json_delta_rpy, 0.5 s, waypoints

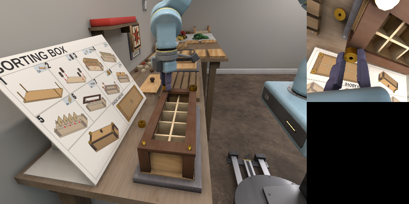R 528 59 86, 1 0 -100, -62 79 0, 22. Base. Camera 443 574 297, 23 -86 -46, -97 -22 -7

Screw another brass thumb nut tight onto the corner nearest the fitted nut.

{"arm": {"position": {"x": 10.1, "y": 3.1, "z": -1.1}, "rotation": {"roll": 0.0, "pitch": 0.7, "yaw": -65.1}, "grip": 0.00}}
